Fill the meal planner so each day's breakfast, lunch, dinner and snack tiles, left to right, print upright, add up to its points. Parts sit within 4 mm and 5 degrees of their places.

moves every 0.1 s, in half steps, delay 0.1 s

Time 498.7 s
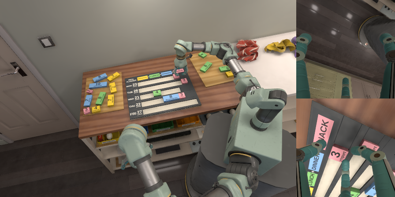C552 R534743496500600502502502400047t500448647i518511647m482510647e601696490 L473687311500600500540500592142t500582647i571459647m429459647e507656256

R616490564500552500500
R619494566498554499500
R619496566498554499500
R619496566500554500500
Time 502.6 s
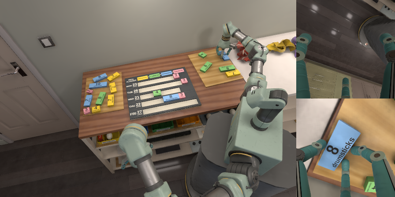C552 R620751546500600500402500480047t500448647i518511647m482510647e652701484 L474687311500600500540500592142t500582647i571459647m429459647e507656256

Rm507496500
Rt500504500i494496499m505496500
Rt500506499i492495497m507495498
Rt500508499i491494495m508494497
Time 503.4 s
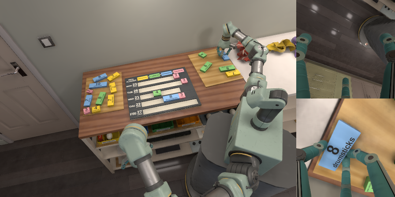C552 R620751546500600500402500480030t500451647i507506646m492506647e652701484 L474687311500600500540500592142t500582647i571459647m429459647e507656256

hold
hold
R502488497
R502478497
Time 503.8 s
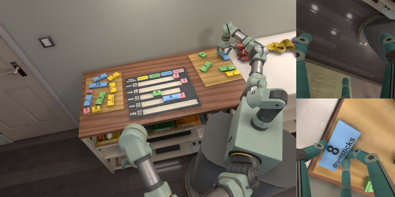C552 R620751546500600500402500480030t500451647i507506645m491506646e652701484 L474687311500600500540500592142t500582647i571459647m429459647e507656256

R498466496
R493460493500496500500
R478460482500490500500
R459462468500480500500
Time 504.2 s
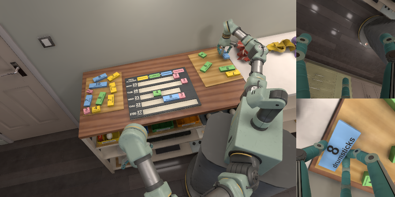C552 R619746545500600500402500478030t500451647i507506645m491506646e652701484 L474687311500600500540500592142t500582647i571459647m429459647e507656256

R433470449499470502500
R413476435499462502500
R397484423498454503500
R390490419499452502500
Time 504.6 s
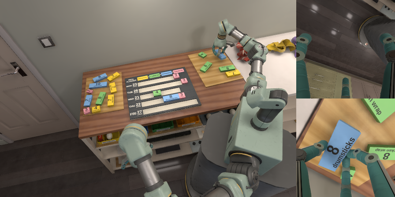C552 R608741537499600499407499462030t500451647i507506645m491506646e651700484 L474687311500600500540500592142t500582647i571459647m429459647e507656256

R390494416498450503500
R390496416498450503500
R389496417498450503500
R387496416498450503500e435488518 Le498500503
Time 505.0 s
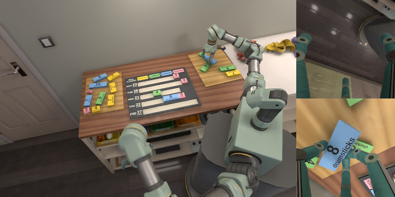C552 R587740522498600498424498435030t500451647i507506645m491506646e645700486 L474687311500600500540500592142t500582647i571459647m429459647e507656256

R387498416496450502500
R389494417496450502500
R390496416497450501500
R390498416496450502500
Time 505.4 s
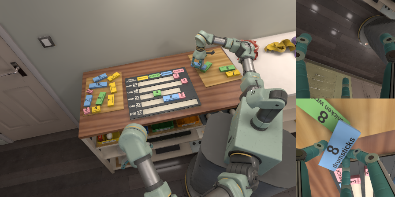C552 R563740505498600496453495412030t500451647i507506645m491506646e632697490 L474687311500600500540500592142t500582647i571459647m429459647e507656256

R389498417498450503500
R389500417496450502500
R389504417497450501500
R390508419497452501500
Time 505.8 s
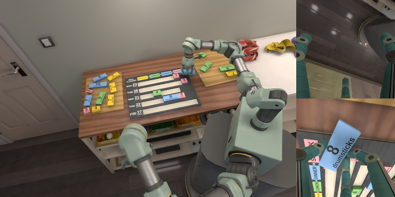C552 R541741489499600493485493401030t500451647i507506645m491506646e614696491 L474687311500600500540500592142t500582647i571459647m429459647e507656256

R402510426497456501500
R418508438499462502500
R444506458499474502500
R466502472499484502500
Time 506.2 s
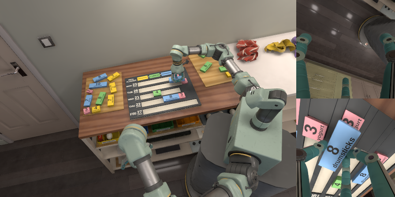C552 R523743476502600492513492401030t500451647i507506645m491506646e594695488 L473687311500600500540500592142t500582647i571459647m429459647e507656256

R485500486499492502500
hold
hold
hold
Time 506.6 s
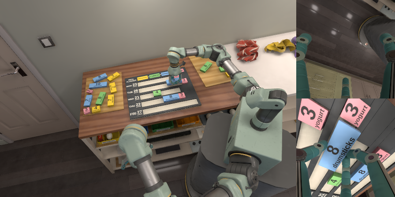C552 R520744473502600492518492402030t500451647i507506645m491506646e589695487 L474687311500600500540500592142t500582647i571459647m429459647e507656256

hold
hold
R502498501
hold
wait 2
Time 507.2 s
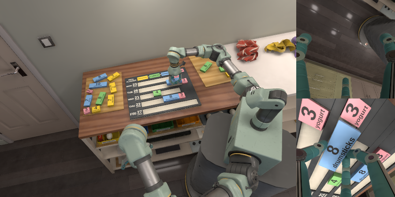C552 R520744474501600492518492402030t500451647i507506645m491506646e589696487 L474687311500600500540500592142t500582647i571459647m429459647e507656256

R504504498509502501500
R502514497515504502500
R502520497514504504500
R501520498
R503516499502500501500
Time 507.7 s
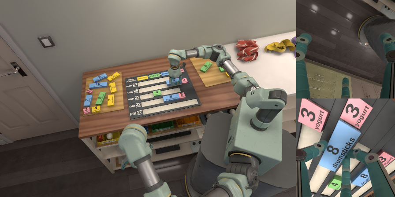C552 R520746474500600499516499401030t500451647i507506645m491506646e589697487 L474687311500600500540500592142t500582647i571459647m429459647e507656256

R503514499
R502508501
R501502503
R502500501504500500500
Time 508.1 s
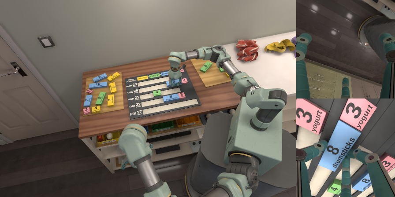C552 R520750474500600499516499401030t500451647i507506645m491506646e589698487 L474687311500600500540500592142t500582647i571459647m429459647e507656256

R504502498508500502500
R504502498508500502500
R504500498
R504500498
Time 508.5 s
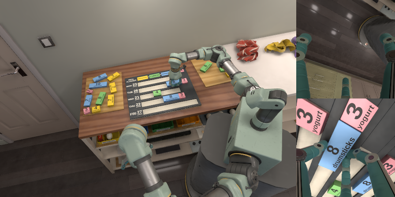C552 R520750474499600503516503401030t500451647i507506645m491506646e590699487 L474687311500600500540500592142t500582647i571459647m429459647e507656256

hold
hold
hold
Rt500491500i507504500m493504500
Rt500484499
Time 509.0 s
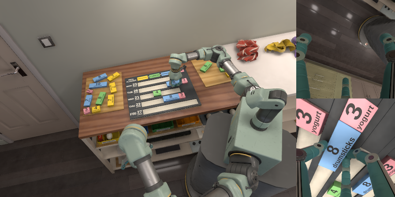C552 R520751474499600503516503401030t500451647i507506645m491506646e590699487 L474687311500600500540500592142t500582647i571459647m429459647e507656256

Rt500478497i507504499m493504499
Rt500491499i507504499m492504500
Rt500505500i506503501m496502501
Rt500512501i504501502
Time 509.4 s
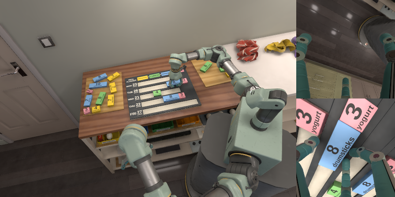C552 R520751474499600503516503401053t500432645i514510644m484510645e590699487 L474687311500600500540500592142t500582647i571459647m429459647e507656256

Rt500510501m500499501
hold
Rm500499500
Rt500501500
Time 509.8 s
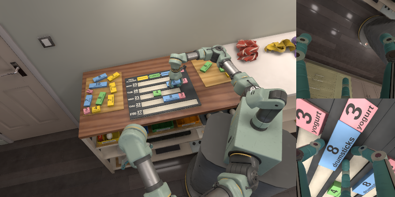C552 R520751474499600503516503401049t500445647i519511646m482511646e590699487 L474687311500600500540500592142t500582647i571459647m429459647e507656256

Ri500500501
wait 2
R503490499i499499500
R503482499
R504472500
R511466505500498500500
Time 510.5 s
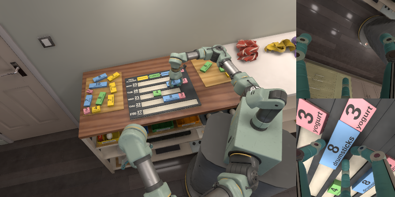C552 R521749474499600503516503401048t500446647i518510647m482510646e590698487 L473687311500600500540500592142t500582647i571459647m429459647e507656256

R528466515500492500500
R548470525500486500500
R574476541500478500500
R592482552498472499500
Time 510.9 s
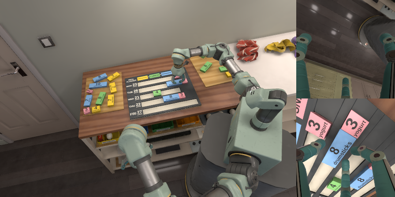C552 R526743477499600503522503402048t500446647i518510647m482510646e594695488 L473687311500600500540500592142t500582647i571459647m429459647e507656256

R608488562498470499500
R612492562498468499500
R614496563498466499500
R614496563499466497500
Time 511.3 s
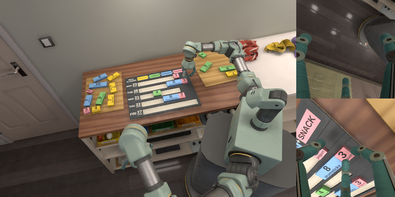C552 R544742487498600502538503408048t500446647i518510647m482510646e614694491 L474687311500600500540500592142t500582647i571459647m429459647e507656256

R614500563499466497500
R614502563499466497500
R614506563498466499500
R611510564498468499500
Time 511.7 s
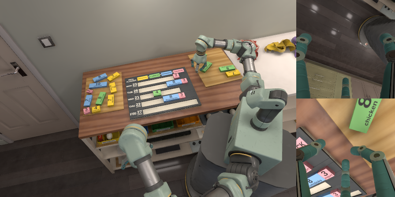C552 R568742501499600501560501420048t500446647i518510647m482510646e634697489 L474687311500600500540500592142t500582647i571459647m429459647e507656256

R599512556501470498500
R584512547501474498500
R560508532501482498500
R540506520501488498500
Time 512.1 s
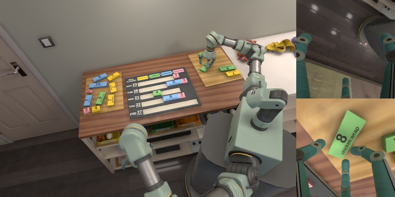C552 R586745512499600500574500432048t500446647i518510647m482510646e648701485 L474687311500600500540500592142t500582647i571459647m429459647e507656256

R519502507
hold
hold
R501496498500500500500
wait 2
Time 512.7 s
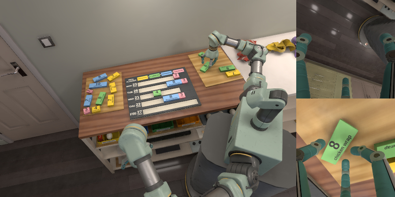C552 R589746514500600500576500435048t500446647i518510647m482510646e651702484 L474687311500600500540500592142t500582647i571459647m429459647e507656256

R499504497
R499514497
R499520497
R502522497
